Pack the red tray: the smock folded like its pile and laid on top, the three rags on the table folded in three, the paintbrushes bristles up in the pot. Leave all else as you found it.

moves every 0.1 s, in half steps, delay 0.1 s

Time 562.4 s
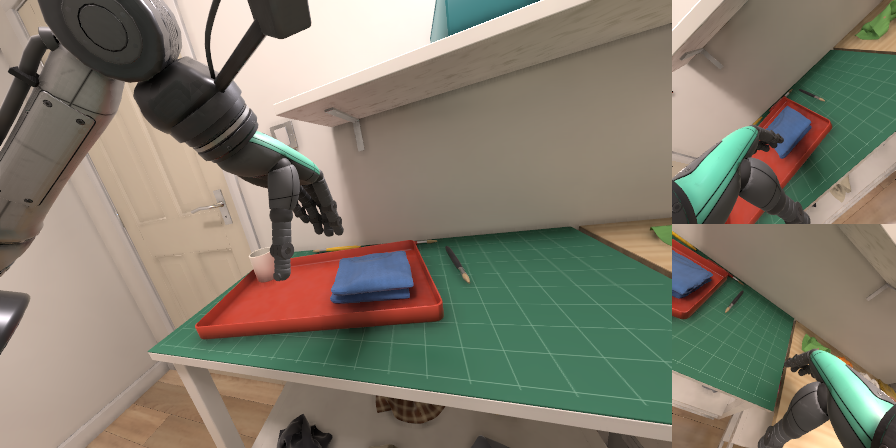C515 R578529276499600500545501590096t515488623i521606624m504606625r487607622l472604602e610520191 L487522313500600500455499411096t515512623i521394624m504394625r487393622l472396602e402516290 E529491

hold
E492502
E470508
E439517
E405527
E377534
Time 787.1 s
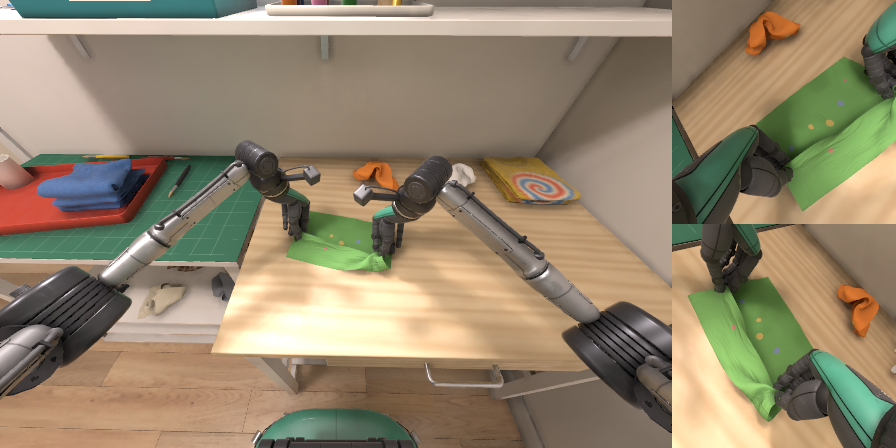C547 R526608327500592460479539590000t516543623i523557627m503553626r487552622l472554609e592578268 L476608341500591459466462414000t517457623i521444627m504450625r487447622l473447609e413572277 E500536

Rt499489500i498505498m501509499r500507500l500506500 L500502500t498511501i500491499m500490500r500493500l499492500
R496502500t500496500i499503500m500503500r500504500l501504500 L502502500t499503500i500498499m500497500r500498500l500496500
Rt500493500i500508500m500507500r500508500l500509500 L504502500t500506500i500494500m500494500r500493500l500493500
Rt500492500i501510501m500508501r500509500l500511500 Lt500508500i500492500m500491500r500492500l500492500
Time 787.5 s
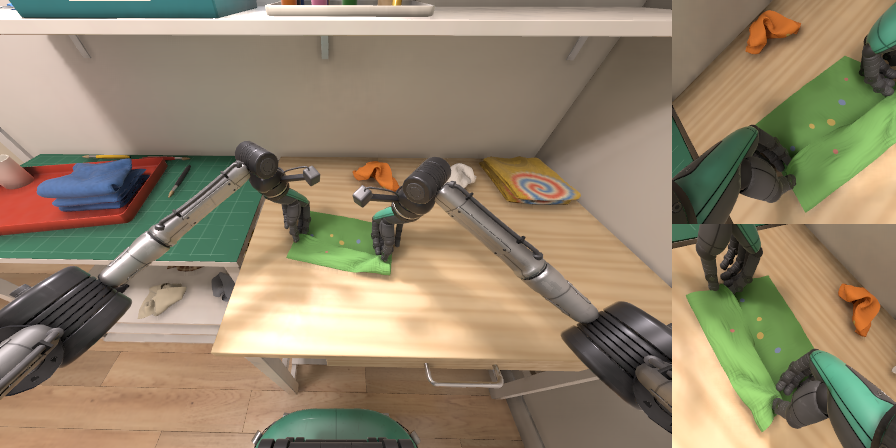C547 R526608327500592460479539590012t515533624i520560625m504561625r487560622l472561609e591578268 L476609341500591459466462414012t515467625i521440625m504440625r487441622l472439609e414572277 E500536

R498500500r500508500l500508500 Lt500508500r500491500l500492500
Rr500505500l500505500 Lr500494500l500493500
hold
Ll500498500
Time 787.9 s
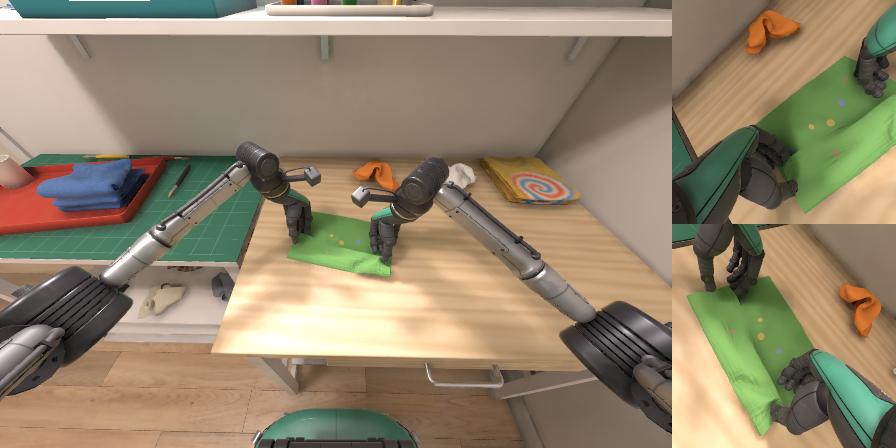C547 R526609327500592460479539590028t515525624i521569625m504568626r487569622l472571609e591578269 L476609341500591459466462414029t515475625i521431625m504431625r487431622l473430609e414572277 E500536

R502496500 L500496500
R502484502 L500482502
R502468504 L500468504
R502464508502502500500 L500464508502500500500
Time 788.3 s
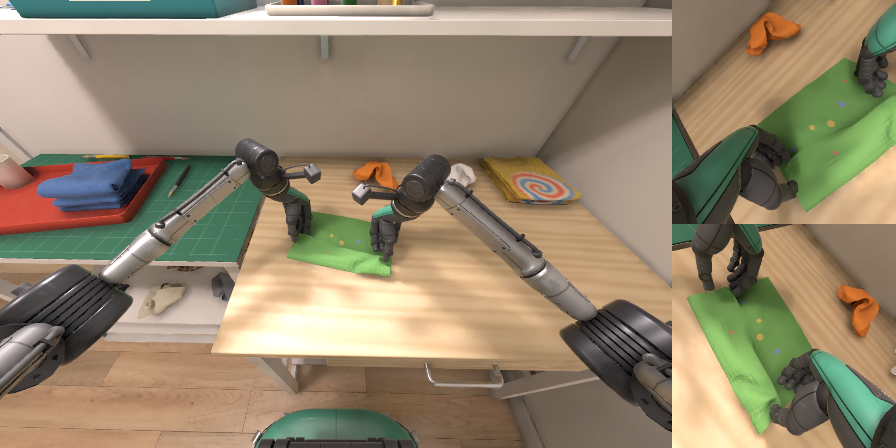C547 R526607327500592460479539590029t515525624i521569625m504569626r487569622l472572609e591578269 L476606341500591459466462414029t515475625i521431625m504431625r487431622l472429609e414572277 E500536

R507468516504504500500t500499500m500501500r500501500 L501470514504500500500t500501500r500499500l500499500
R509478526512510497500 L503478524514496499500
R512488535522516497500i500501500l500501500 L508488532522492501500i500499500m500499500
R514496543528518495500 L510498538526490501500
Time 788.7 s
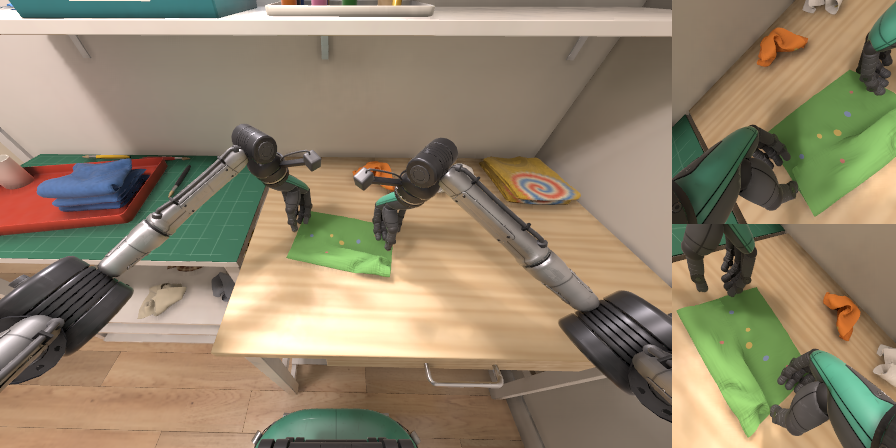C547 R528601333499595468486531594030t514524624i521569625m504569626r487570622l472572609e591576271 L477601347500595468468470410030t515476625i521431625m504431625r487430622l472428609e414569279 E500536

R516500547528518495500t501499500i500501500m500501500r500501500 L512500543528490501500t500501500m500499500r500499500l500499500
R517502549528520495500 L510502546528492501500m500499500
R516502547528520495500t500498500i500501500m500501500l500501500 L510504544528492501500t500501500i500499500m500499500l500499500e500500500
R514502547528520495500 L512504543528490501500
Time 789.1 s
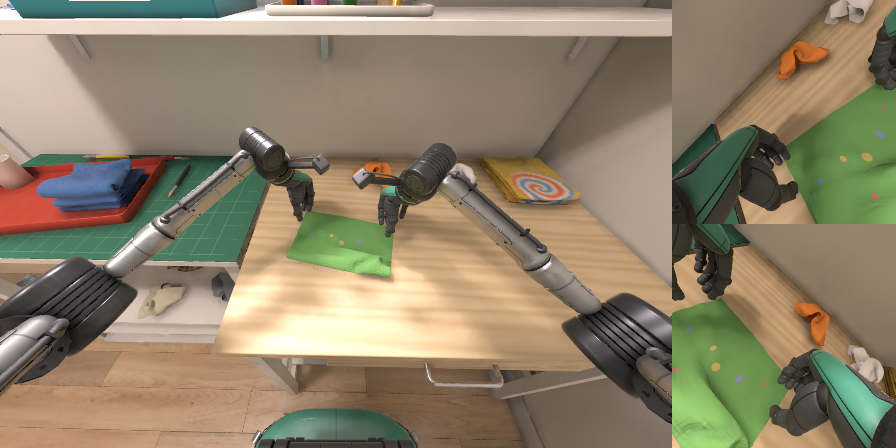C547 R530601343498599486499514599032t515524624i521570625m504570626r487571622l472572609e591576270 L478601356500599485474485405032t515476625i521430625m504430625r487429622l472427609e415570279 E500536

R512502543526518495500e500500502 L510502542528490501500
R507502528516510497500 L507500526518494499500
R505500510
R500498500502500500500
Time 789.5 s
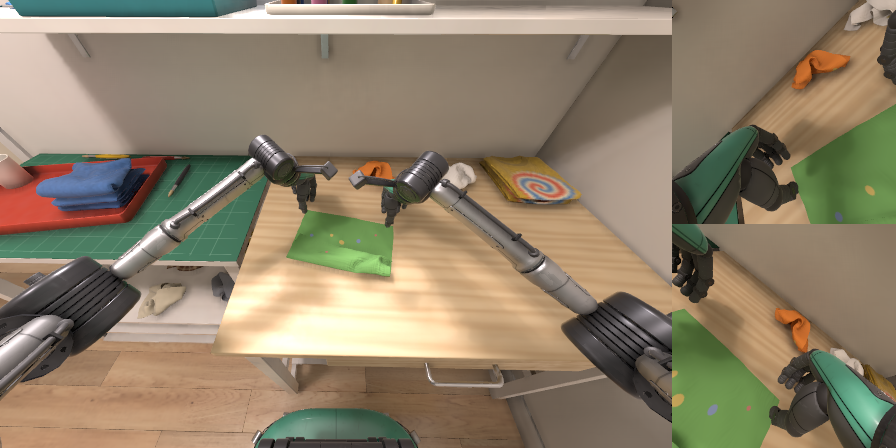C547 R532602351500600500508500600033t515522624i521571625m504571626r487571622l472573609e591576270 L480602363500600500479500402033t515477625i521429625m504429625r487429622l472427609e416570279 E500536

hold
hold
R502514500500506500500 L502514502500502500500
R502528498500512500500 L506528502500504500500
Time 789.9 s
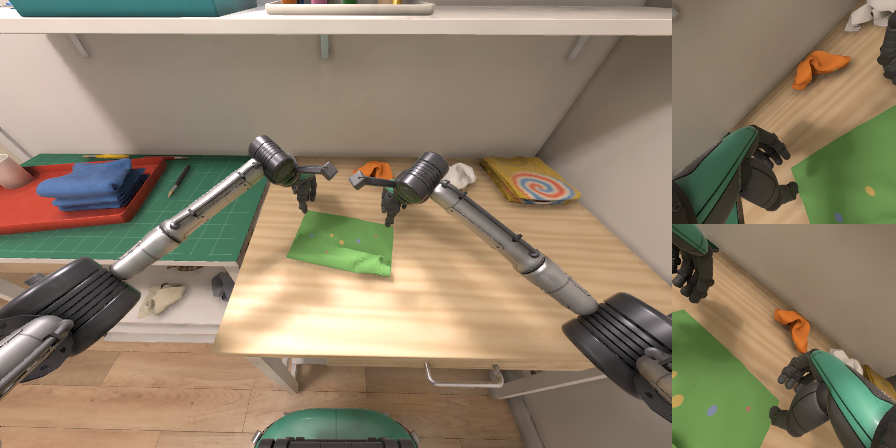C547 R532603351500600501510499599033t515522624i521571625m504571626r487571622l472573609e591576270 L480603363500600500479500402033t515477625i521429625m504429625r487429622l472427609e416571279 E500536

R502536496498512500500 L510536501500506500500
R502534496498512500500 L508532502
R502528498 L504524502500502500500
R502518500 L500518500
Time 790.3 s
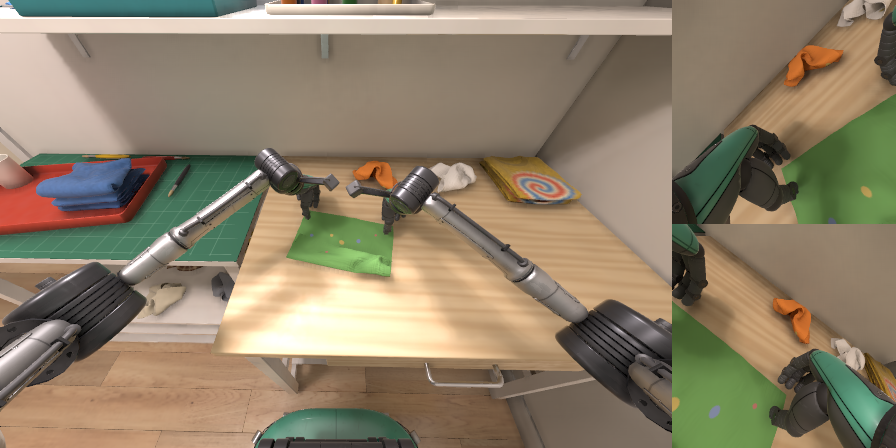C547 R532609350500600500518500598033t515522624i521571625m504571626r487571622l472573609e590579269 L481609364500600500476500403033t515477625i521429625m504429625r487429622l472427609e418572279 E500536

R500514500 L500514500
R500514500 L500514500
hold
Lt501500500
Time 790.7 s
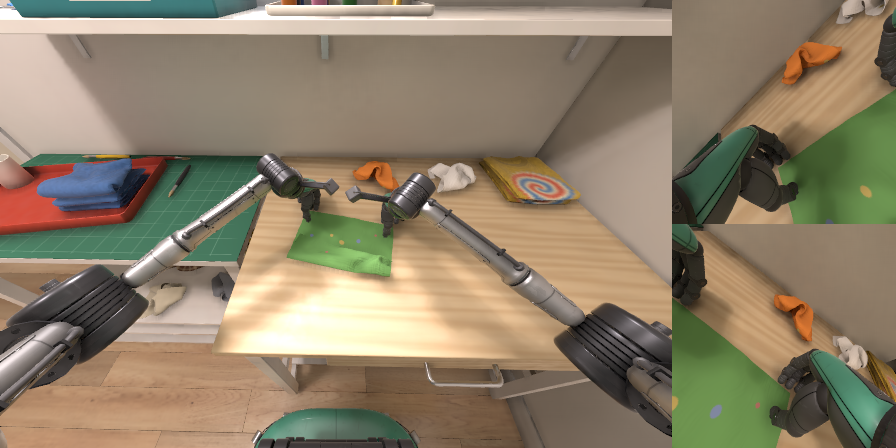C547 R533612351500600500518500598033t515523624i521571625m504571626r487571622l472573609e590580269 L482611364500600500476500403033t514477624i521429625m504429625r487429622l472427609e418573279 E500536

hold
Rt501500501 L500510500t502501500
Rt501501501i500497500m500496500r500496500l500498500 Lt501497500i500503500m500503500r500503500l500503500
Rt500504501i500495500m500494500r500494500l500495500 Lt501496500i500505500m500505500r500506500l500505500
R500508500t500505500i500495500m500494500r500494500 Li500505500m500505500l500505500
Rt500506500i500495500m500494500r500494500l500495500 Lt501495500i500505500m500505500r500506500l500505500
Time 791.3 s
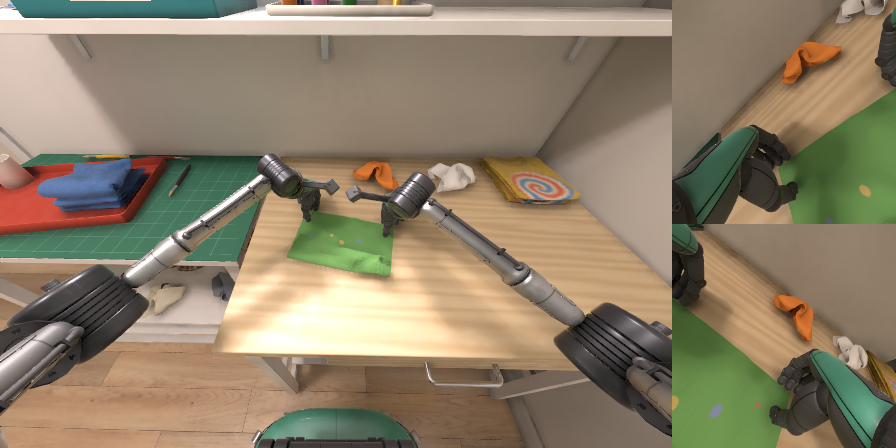C547 R533611351500600500518500598029t515523625i521568625m504567626r487568622l472571610e590580269 L482611364500600500476500403030t514476624i521432625m504432625r487432622l472429609e418573279 E500536

Rt501507500i500495500m500494500r500494500l500494500 Li500505500m500505500r500506500l500505500
Ri500495500m500494500r500494500l500494500 Lt501495500i500505500m500505500r500506500l500505500
Rt501507500i500495500m500494500r500494500l501494500 Lt501495500i500505500m500505500r500506500l500505500
Rt501501499i500494500m500494499r500494500l501494500 Lt501494500i500506500m500505500r500506500l500505500
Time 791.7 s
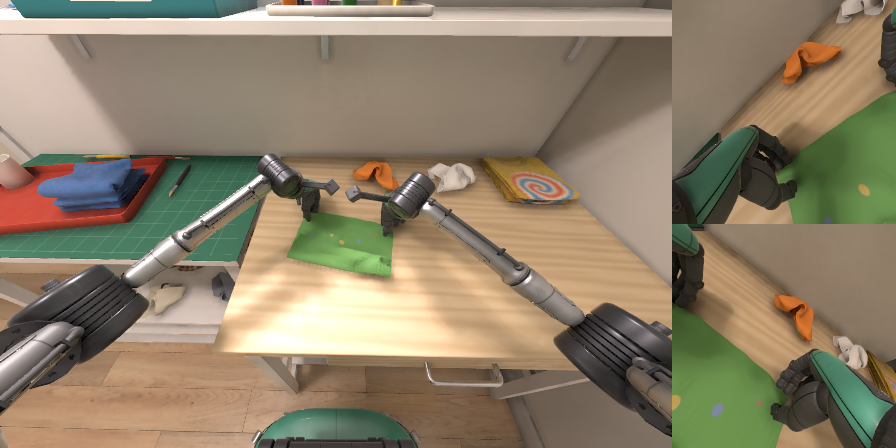C547 R532611350500600500518500598019t514528625i521562626m504560626r487560622l472564610e590580269 L482611364500600500476500403021t514474624i521438626m504438626r487439622l472436609e418573279 E500536

Ri500494500m500494499r500494500l500494500 Lt501494500i500506500m500505500r500506500l500506500
Ri500494500m500494500r500494500l500494500 Lt501493500i500506500m500506500r500506500l500506500
Ri500494500m500495500r500494499l500494500 Lt501495500i500506500m500506500r500506500l500506500
Ri500494499m500495500r500494499l500494500 Lt501499499i500506499m500506499r500506499l501506500
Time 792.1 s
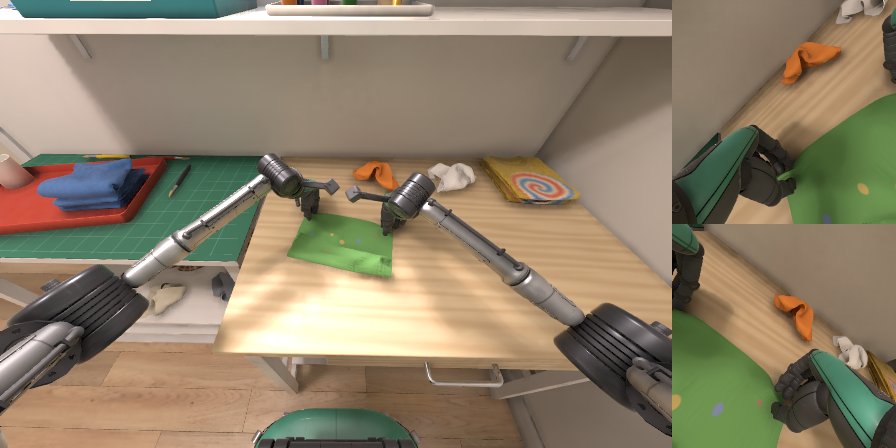C547 R532611351500600500518500598010t515528624i521555626m504552626r487552622l472555610e590580269 L482611364500600500476500403009t514469625i521446626m504445626r487448622l472444609e418573279 E500536

Ri500493498m500495499l500494499 Li500507498m500506499l501506500
Rt501508499i499495498m500499499 Lt501497500i499504499m500503500
Rt502520495i499492497m500497498 L498510502t502485497i499505498m500501499
Rt503530489i498487494m501494496 Lt504474491i498509495m500503497
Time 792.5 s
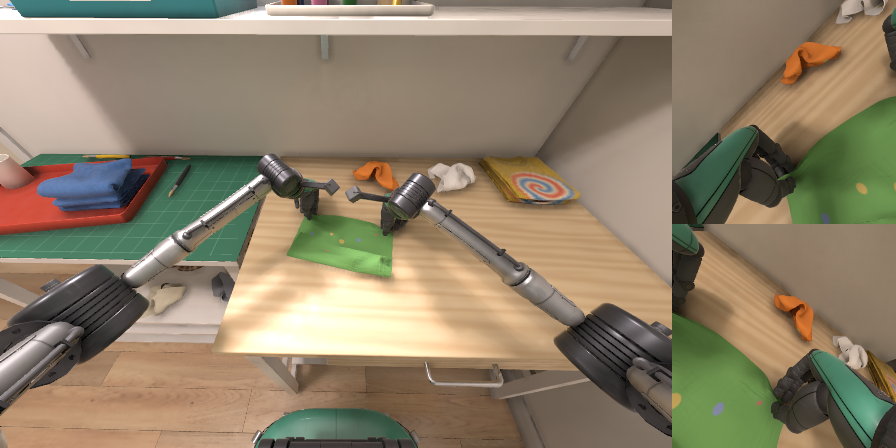C547 R532611350500600500518500598002t515531624i521548624m504548625r487547621l472549609e590580269 L482611364500600500476500403002t514469625i521452625m504451625r487452621l473450610e418573279 E500536

Rt503529487i498486493m501493496 Lt505467486i498515493m501507496
Rt503529487i498485493m501492496
hold
Rm499491496 Lt504470486i498517492m500507496
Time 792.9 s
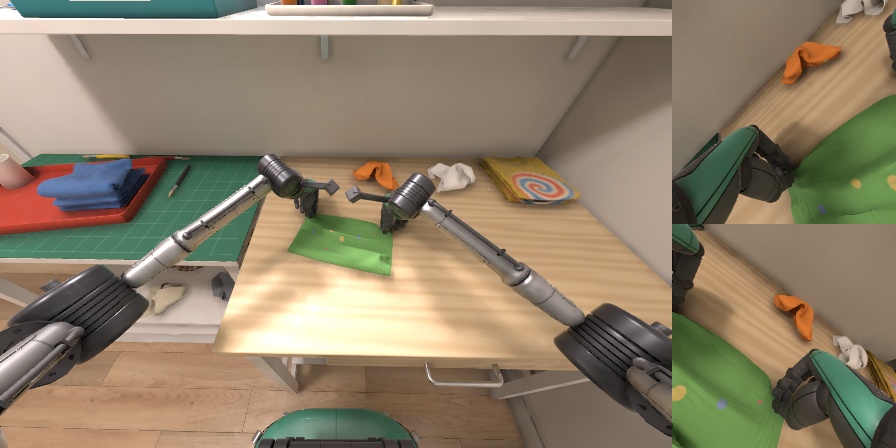C547 R532611350500600500518500598000t516534624i521547624m506548625r487547621l472549609e590580269 L482611364500600500476500403000t514463624i521451625m505452624r487453621l473451609e418573279 E500536

Rt503530487i499485493m498490495 Lm500508496
Rm499489495
Rt504531487i499484492 Lt505470486i498518491
R502504500t504532486 L498508500
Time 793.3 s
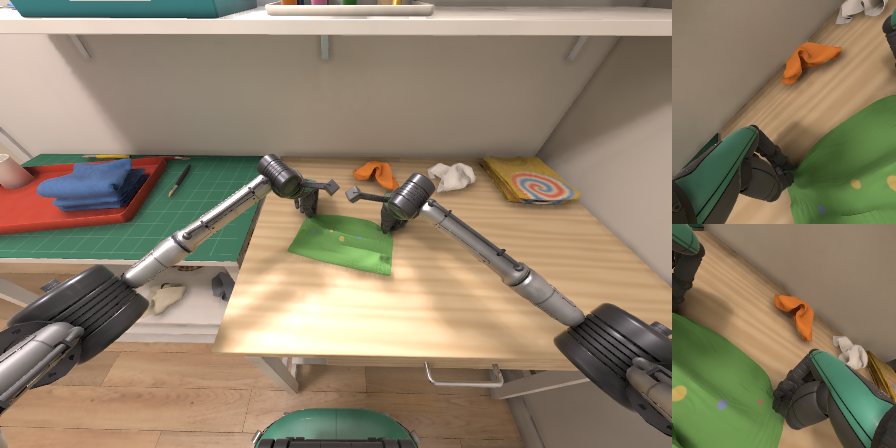C547 R532611350500600500518500598000t515534624i521546624m502546625r487547621l472549609e590580269 L482611364500600500475500403000t514462624i520451625m506452624r487453621l473451609e418573279 E500536

R500494494504500500500 L498498494504500502500
R495482488508500500500 L497484486508500502500
R493470484510500499500m502493496 L497472480508500500500
R493466482508500500500 L495466480510500499500i496518492
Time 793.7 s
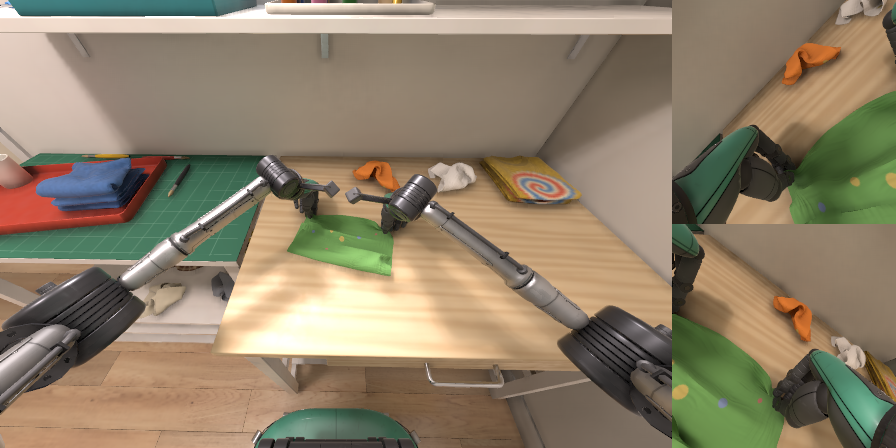C547 R532610349500600503518497598000t516536624i521547625m503545624r487547621l472549609e591580267 L481610362500600503475503403000t515462624i522451625m506452625r487453621l473451609e417574277 E500536

R493468482508500500500 L495468480510500499500
R493470484508500500500 L497470482508500500500t504470486
R495480490506500498500 L499480488
L500492494502500500500
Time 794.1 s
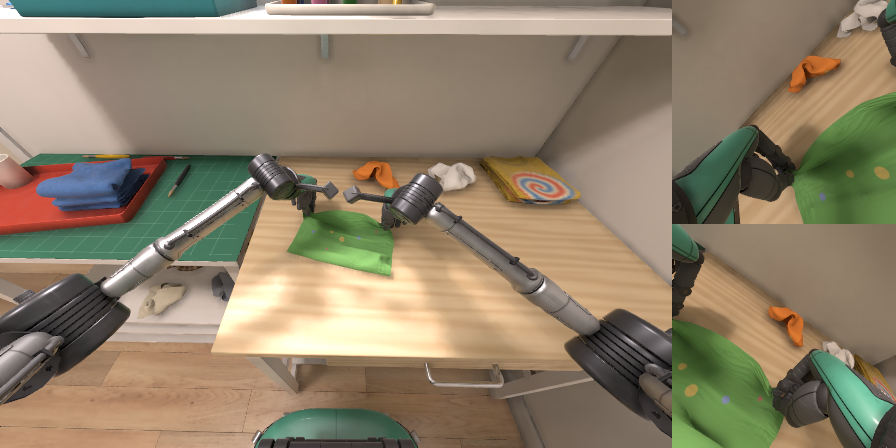C547 R531602345500600510518490598000t516536624i521548625m503545624r487547621l472549609e592579266 L481602359500599510475510404000t515462624i522451625m506452625r487453621l473451609e412574275 E500536

R500500500500500500500
hold
hold
hold
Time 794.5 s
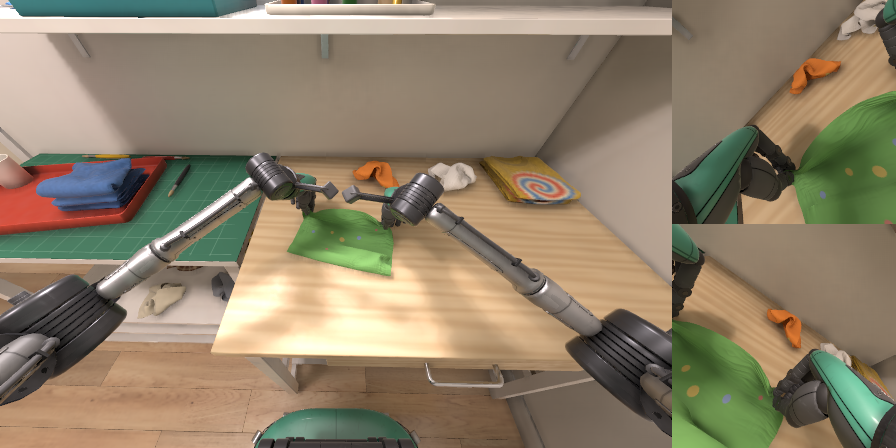C547 R531602345500599510518490598000t516536624i521548625m503545624r487547621l472549609e592579266 L481602358500599511475510404000t515462624i522451625m506452625r487453621l473451609e412574275 E500536

R499492486508500500500 L495492488508500500500
R497484474516500499500 L491484476514500499500
R494482468518500499500e521498477 L488480469518500499500
R494482468518500499500e521496479 L488480469518500499500
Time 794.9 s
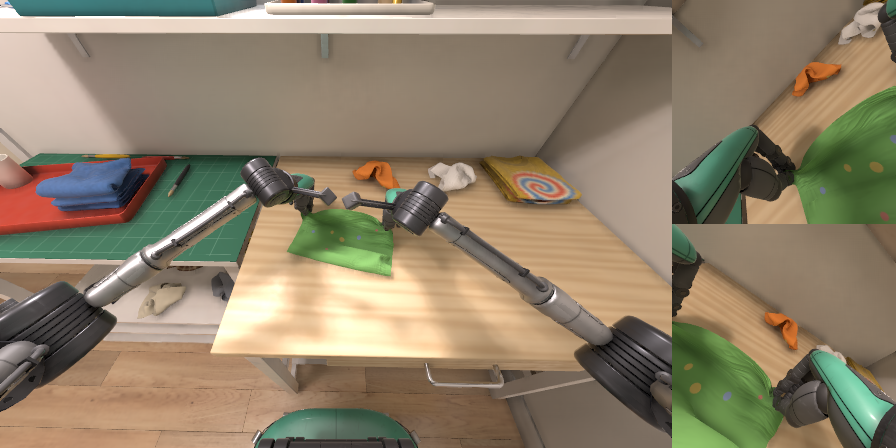C547 R531600342500598517518483597000t516536624i521548625m503545624r487547621l472549609e594580264 L480600355500598517475517405000t515462624i522452625m506452625r487453621l473451609e409574272 E500536

R494484470518500499500 L488486469518500499500
R494488470518500499500 L488490471518500499500
R494492468520500499500 L488494469520500499500e466502470
R494498466520500499500 L488500467520500499500
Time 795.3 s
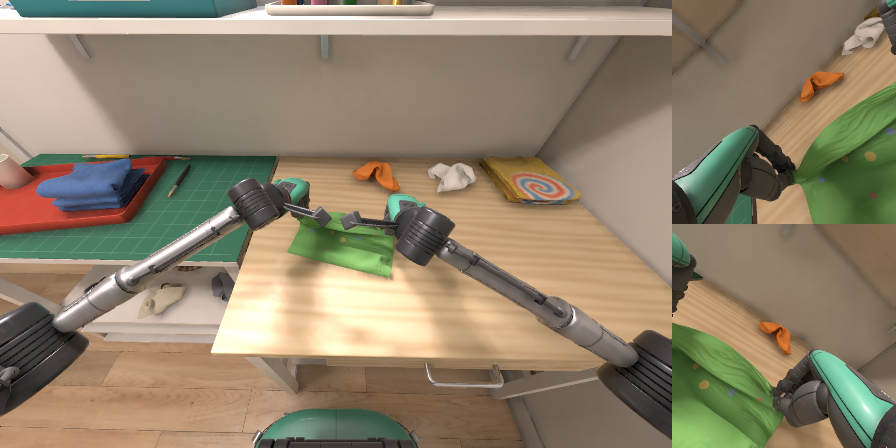C547 R530597336500595533518468593000t516536624i521548625m503545624r487547621l472549609e599580258 L478597348500595533475532408000t515462624i522452625m506452625r487453621l473451609e401576264 E500536

R492506466520500497500 L488506465520500499500
R492508468520500497500 L490508466522500499500
R490510466522500499500 L490510466522500499500
R492512466522500499500 L490512466520500499500
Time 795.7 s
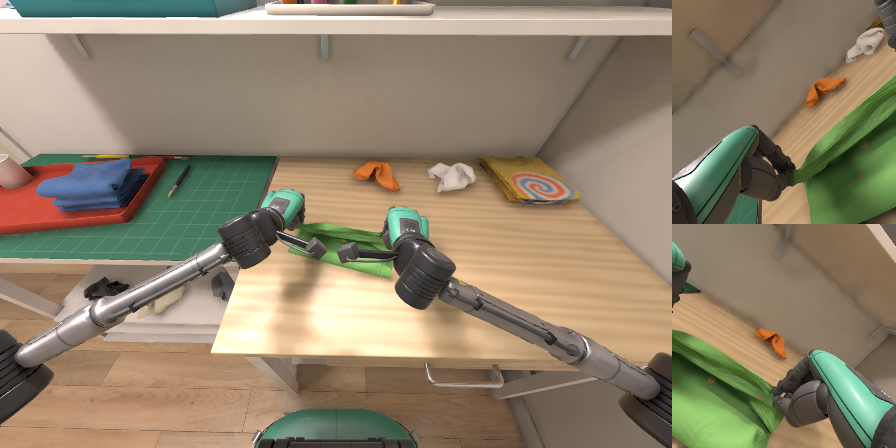C547 R529597330501589545518456588000t516537624i521548625m503545624r487547621l472549609e601581253 L476598342500589545475544414000t515462624i522452625m506452625r487453621l473451609e397577258 E500536

R492516470520500499500 L490516468520500499500
R493520472518500499500 L492520470518500499500
R495524474516500499500 L493524472518500499500
R495526476516500499500 L493526474518500499500
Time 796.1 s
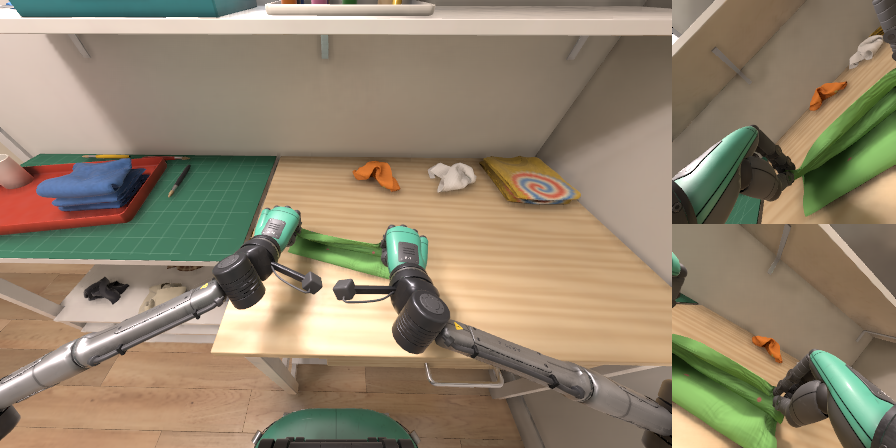C547 R527601324500582557518444581000t516537624i521548625m503545624r487547621l472549609e603583247 L475601336500582557475556421000t514462624i522452625m506452625r487453621l473451609e394579249 E500536

R495528476516500499500e503504482 L493528476518500499500
R495526478516500499500 L493526478516498499500m499508496
R497516486510500499500 L495518484
R498506494t503529487 L498506494504500500500
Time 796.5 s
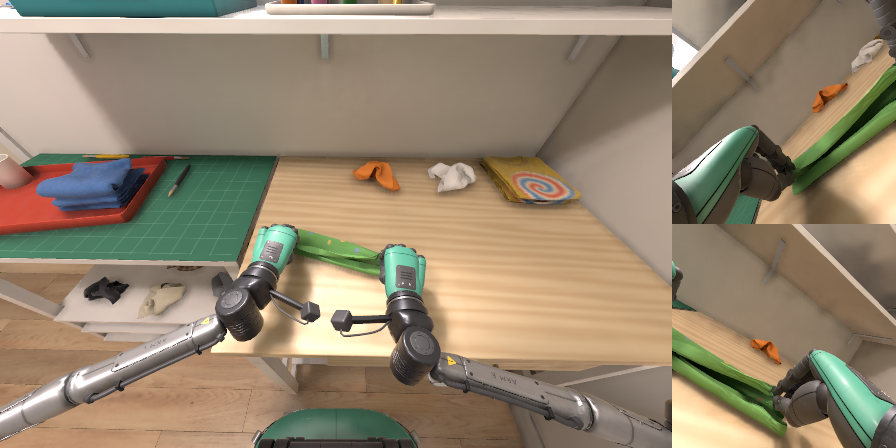C547 R527606320500575566518435574000t516537624i521548625m503545624r487547621l472549609e604584242 L474606331500575566476565428000t514462624i522452625m505452625r487453621l473451609e392581241 E500536

hold
hold
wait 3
Rt502525489i498484493m502496497r500501501l500501501 Lt504473488i497514493m500506497r500499500l500499500
Rt501515495i499496498m501502499r500505501l499505501 Lt502484495i498505498m499500499r500495501l499495500
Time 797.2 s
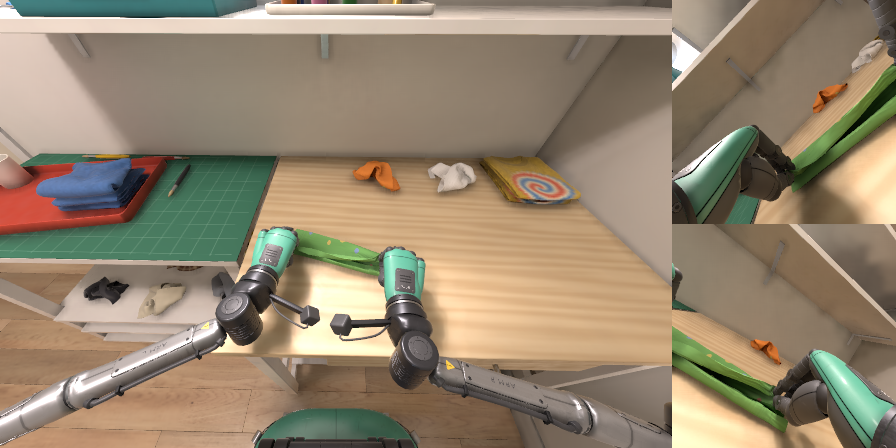C547 R526606319500575567518434573000t516537624i521549625m503545624r487547621l472549609e604585242 L474606331500574567476565428000t514462624i522452625m505452625r487453621l473451609e392581240 E500536

Rt499503500i500507501m500509501r500507500l500509501 Lt501497499i499494500m499493500r500492500l499492500
Rt499499501i500505500m500511501r501506499l500507500 Lt501502501i500490502m499492501r501493500l500494500
Ri500507500m500510501r500506500l500505500 Li500491501m500493501r500494500l500495500
Ri500508499m500505500l501503499 Lt501504501i500496499r500497500l500497500
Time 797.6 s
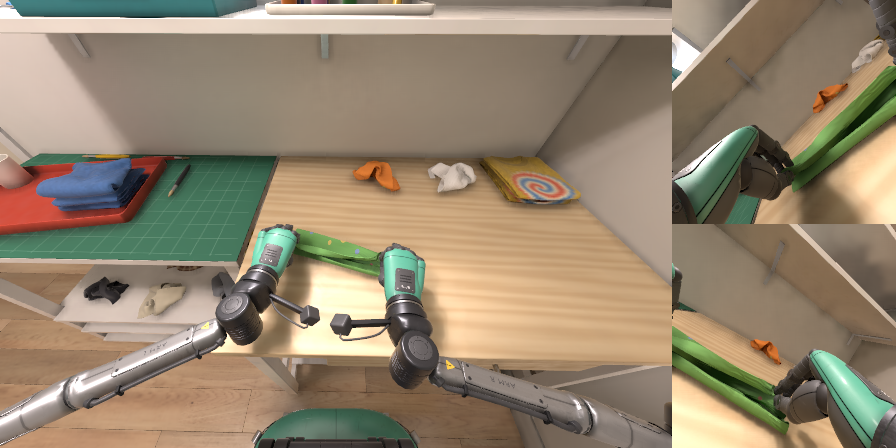C547 R526606319500575567518434573002t515538624i520553626m504556625r488555621l472557610e604585242 L474606331500574567476565428005t515462624i521442627m504444625r488444621l472443609e392581240 E500536

Ri501506499m500501500 L500500498t500501500i500501498m500499500
Ri500501500m500499500 Li500503499m500501500
Rt500497500i500502500m500502500r500503500l500503500 Lt500502500i500499500m500498500r500497500l500497500
hold
Ri500502500
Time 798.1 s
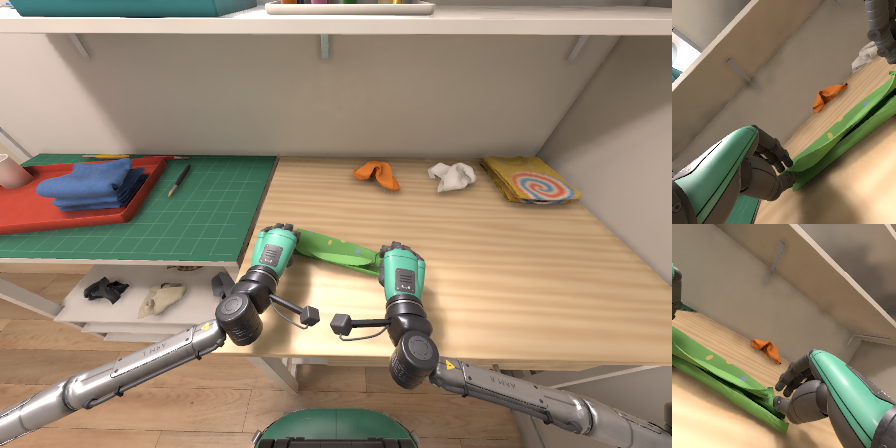C547 R526606319500575567518434573006t515537625i521557625m504557625r487558622l473560609e604585242 L474606331500574567476565428006t515464624i521443625m504443626r487442621l472440609e392581240 E500536

Rt500499500 Lm500500499r500500501
R500500498t500496500i500503500m500503500r500503500l500503500 L500498498t500503500i500497500m500498500r500498500l500497500
Rt500495500
Rt500495500i500502500
Rt500495500 Lt501500500i499500500l501500500
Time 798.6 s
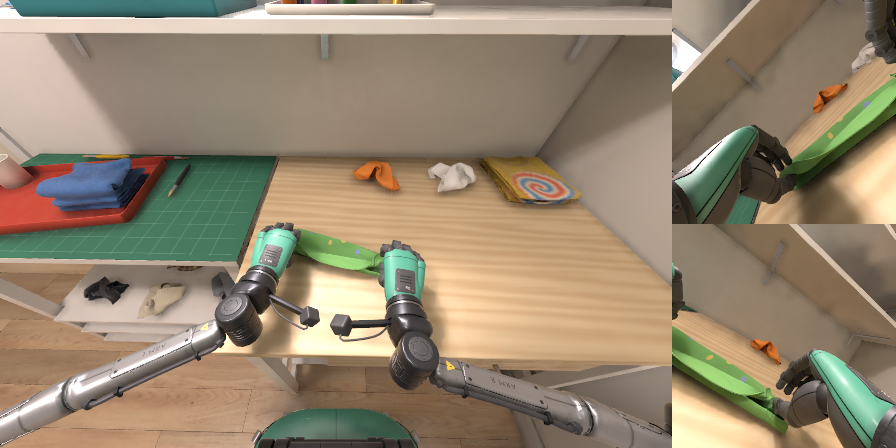C547 R526606319500575567518434573014t515533624i521562625m504562625r487562622l473564609e604585242 L474606331500574567476565428014t515468625i521438625m504439626r487438621l472436609e392581240 E500536

R500500498t500493500i500502500m500502500r500503500l500503500 Lt500503500i500497500m500497500r500497500l501497500
Ri500502500
Rt500494501r500502500l500502500 Li500498500l500498500
R500500500t500494501i500502500m500502500r500502500l500502500 Lt500500499
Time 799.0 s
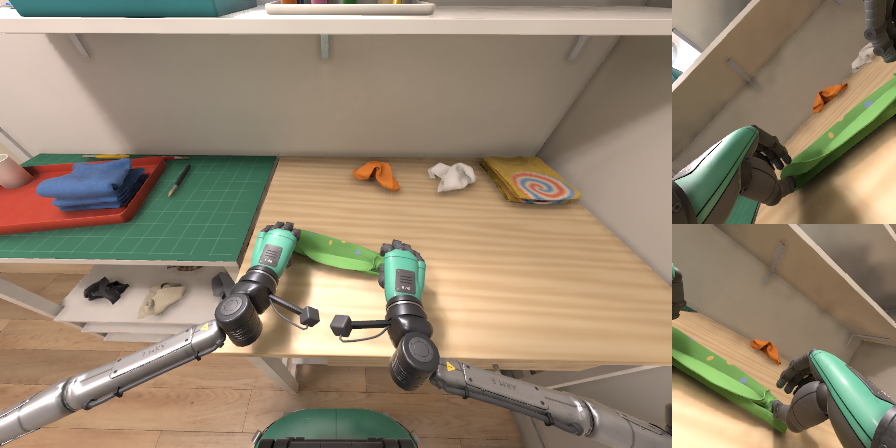C547 R526606319500575567518434573020t515529624i521564625m504564625r487565622l473567609e604585242 L474606331500574567476565428020t515470625i521436625m504436626r487436621l473433609e392581240 E500536

Rt500497500i500503500m500503500r500502500l500502500 Lt500503500i500498500m500497500r500497500l500498500
R498498500t500499500 L500498498
Li500498500l500498500
hold
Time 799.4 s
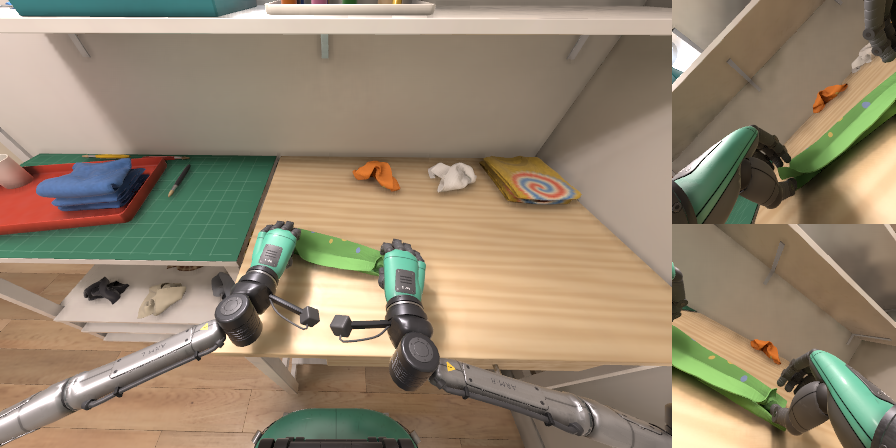C547 R526606319500575567518435573027t515525624i521566625m504567625r487567622l473569609e603585242 L474606330501574567476565428024t515473624i521434625m504434626r487433621l473432609e392581240 E500536

Rt500501500
Rt500502500
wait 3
R504496492486500501500 L492496494486500501500e489482511
R505492486472500501500 L485494489474500501500e481470517
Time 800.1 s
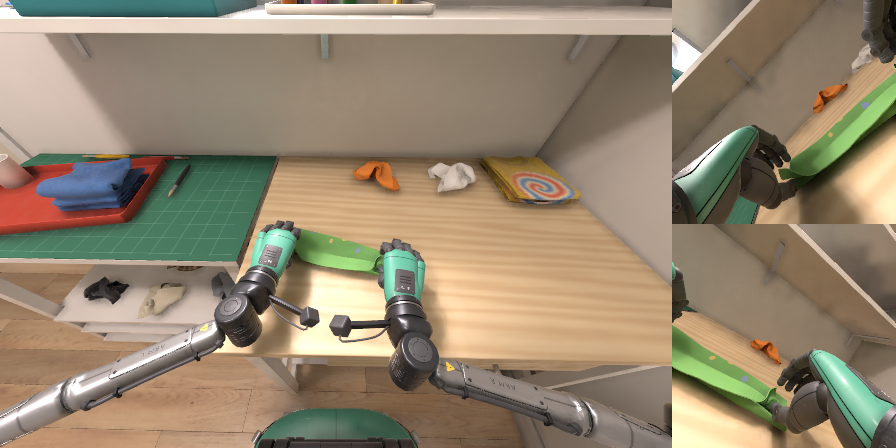C547 R526606318500577564518437576025t515527624i521567625m504567625r487567622l472569609e604585242 L473606330500576564476563426025t515473625i521434625m504433626r487433621l473431609e391580241 E500536

R507488484464500502500 L483490487468500504500
R507490488464500502500t500499500i500501500m500501500r500501500l500501500 L483488489468500504500i500499500m500499500r500499500l500499500
R508484496464494500500 L486484497468506504500
R508480502466490498500t500498500i500502500m500502500r500502500l500502500 L490480503468512506500t500501500i500498500m500498500r500498500l500498500
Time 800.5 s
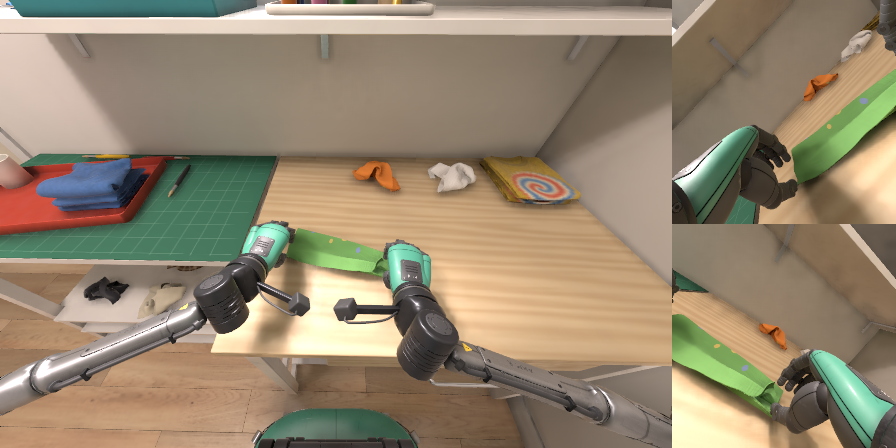C547 R528604315500589545518456588026t515527624i521567625m504567625r487567622l472569609e604583244 L470604327500588548475546415026t515474625i521433625m504433626r487432621l473431609e388575243 E500536

R508476508466488498500i500501500 L490476506466514506500r500499500
R509476512466486498500t500498500i500502500m500502500r500502500l500502500 L490474508466514506500t500502500i500498500r500498500l500498500
R511476513466486500500i500501500 L493476512466514506500m500499500r500499500
R509478512466486500500i500501500l500502500e502478536 L495476512468516506500t501502500r500499500
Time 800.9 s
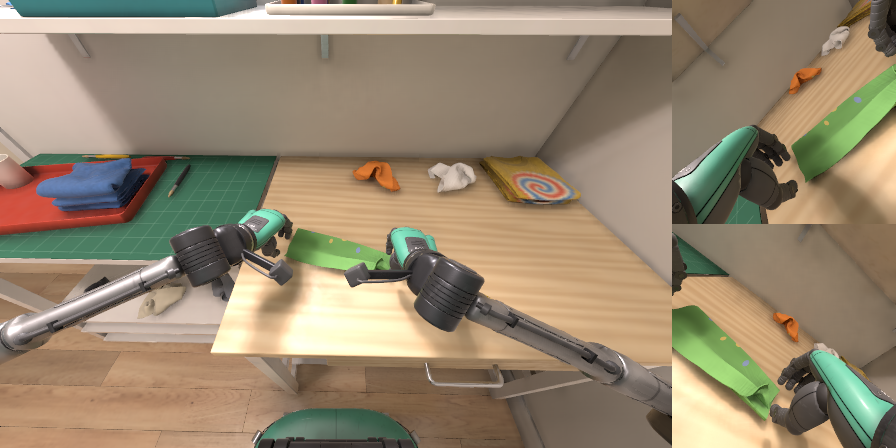C547 R530600316500598522508479597030t515525624i521569625m504569625r487570622l472571609e605580249 L468600328500597526465524410029t514475625i521431625m504431626r487430621l473429609e385568249 E500536

R507480512472482497500t500499500r500501500l500501500 L497480512474520505500l500499500
R507484512480476497500 L499484510480524503500
R507490512490470499500 L501490510486528503500
R505494512496466500500i500501500 L501494512494530502500i500499500m500499500
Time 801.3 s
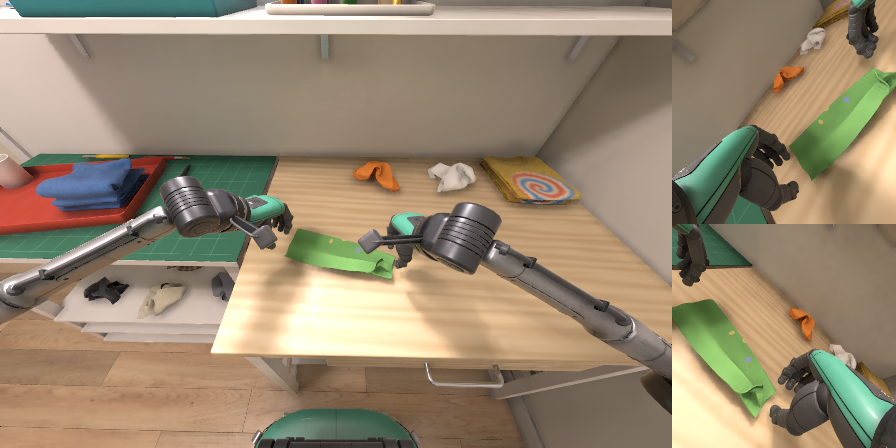C547 R531596318500600503493497600031t515524624i521570625m504570625r487571622l472572609e606576255 L467597330500600509451508413031t515476625i521430625m504430626r487430621l473428609e386563255 E500536

R503498510498464500500 L501498514496532502500
R505498512500464500500 L501498514498532500500
R505500512500464500500 L503498514496532500500
R505500512498464500500t500499500m500501500l500501500 L503498514496532500500t500501500r500499500l500499500
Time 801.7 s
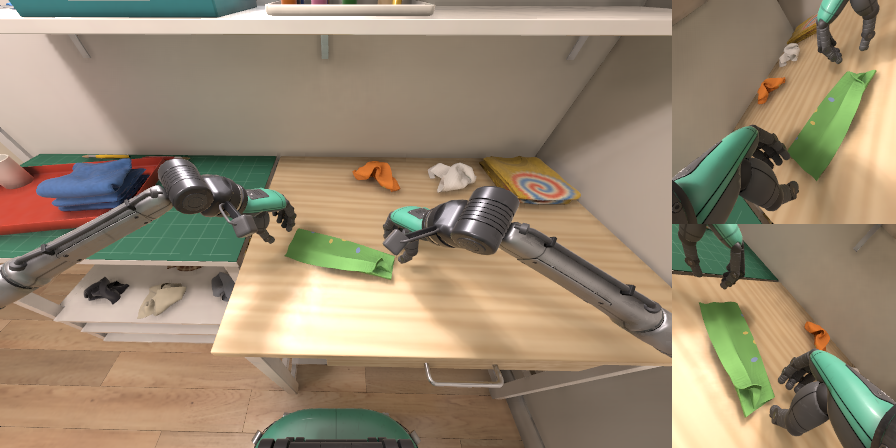C547 R532596321500600502467498594032t515524624i521570625m504570625r487571622l472572609e610571254 L467596333501600506432505427032t515476625i521430625m504430626r487430621l473428609e387562258 E500536

R503498512498464500500 L503500512496534502500
R503498512500464500500 L503500512498534502500
R505500512500464500500 L503498514498532502500
R505500512498464500500r500501500 L503498514498532502500
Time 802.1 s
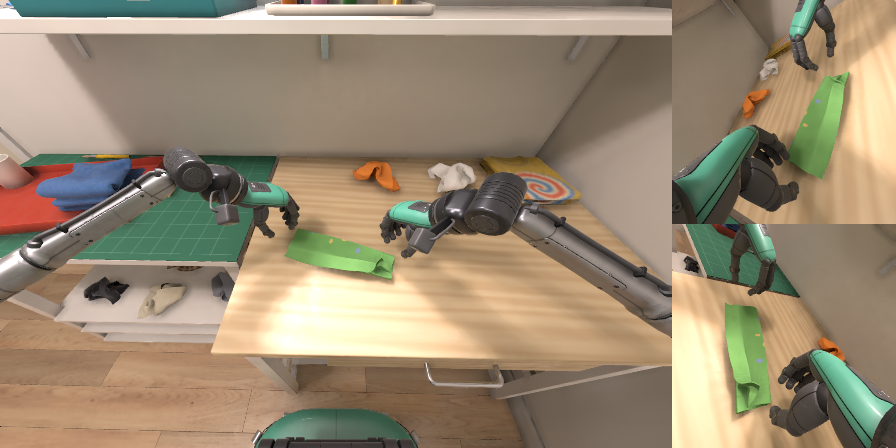C547 R532596323500600501443499582033t515523624i521571625m504571625r487571622l472573609e612568253 L468596335501600503416502445033t515477625i521430625m504430626r487429621l473427609e389562262 E500536

R503498512498464500500 L503498512496532502500
R503498510500466498500 L503500512496530502500e519496525
R502498506500480500500 L502500508498520500500
R500500502500492500500
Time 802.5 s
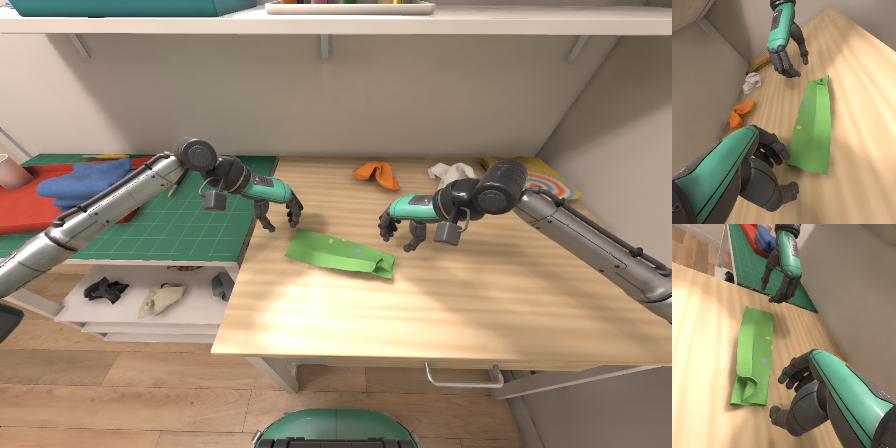C547 R533596325500600500424500566033t515523624i521571625m504571625r487572622l472573609e612566255 L468596338500600500406500465033t515477625i521430625m504429626r487429621l473427609e393561267 E500536

hold
hold
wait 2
L498500500
R502500500 L498500500
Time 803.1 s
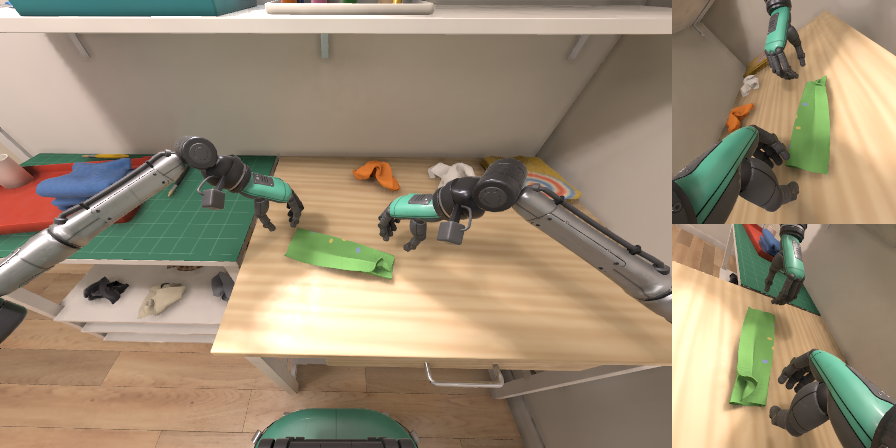C547 R533596326500600500424500564033t515523624i521571625m504571625r487572622l472573609e612566255 L468596338500600500406500466033t515477625i521430625m504429626r487429621l473427609e394561268 E500536

hold
L500500500
hold
hold
R494500494500514500500
